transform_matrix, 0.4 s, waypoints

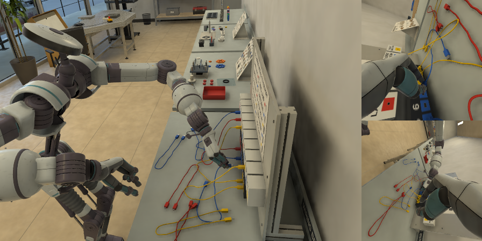R 535 -475 1143, 65 4 -76, 1 100 6, 8, tips 21 38 153, 23 79 155, 8 54 93. L 846 -70 935, 64 4 -76, -11 99 -4, 0, tips 21 -46 152, 24 -74 154, 9 -56 78. Base. Camera 837 -1181 1830, -15 85 -50, 99 14 -6
right matrix: -0.764 0.008 0.646 0.535 0.043 0.998 0.038 -0.475 -0.644 0.057 -0.763 1.143; gripper: 0.008; thumb: 0.021 0.038 0.153; index: 0.023 0.079 0.155; middle: 0.008 0.054 0.093
left matrix: -0.757 -0.111 0.644 0.846 -0.113 0.993 0.038 -0.070 -0.643 -0.044 -0.764 0.935; gripper: 0.000; thumb: 0.021 -0.046 0.152; index: 0.024 -0.074 0.154; middle: 0.009 -0.056 0.078
base: 0.000 0.000 0.000

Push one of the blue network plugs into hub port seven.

right matrix: -0.766 0.010 0.643 0.536 0.043 0.998 0.036 -0.475 -0.641 0.055 -0.765 1.143; gripper: 0.009; thumb: 0.021 0.038 0.154
left matrix: -0.772 -0.001 0.636 0.874 -0.035 0.999 -0.041 -0.063 -0.635 -0.053 -0.770 0.911; thumb: 0.024 -0.064 0.146; index: 0.027 -0.055 0.147
